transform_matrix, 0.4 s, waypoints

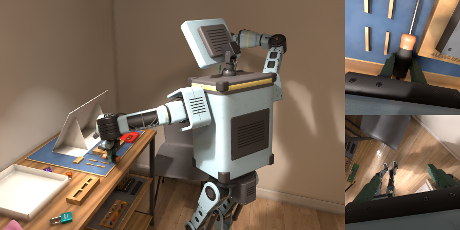R 436 -362 1259, 0 0 -100, 0 -100 0, 110. L 361 482 878, 1 0 -100, 66 -75 1, 33. Base. Camera -920 921 1728, 77 -50 -40, -53 -85 3
right matrix: 1.000 0.001 0.000 0.436 0.001 -1.000 0.001 -0.362 0.000 -0.001 -1.000 1.259; gripper: 0.110
left matrix: 0.755 0.656 0.012 0.361 0.656 -0.755 0.000 0.482 0.009 0.008 -1.000 0.878; gripper: 0.033
base: 0.000 0.000 0.000

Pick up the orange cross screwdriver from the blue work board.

right matrix: 1.000 0.000 0.000 0.436 0.000 -1.000 0.000 -0.362 0.000 0.000 -1.000 1.259
left matrix: 0.755 0.655 0.007 0.361 0.655 -0.755 -0.007 0.482 0.000 0.010 -1.000 0.870; gripper: 0.000
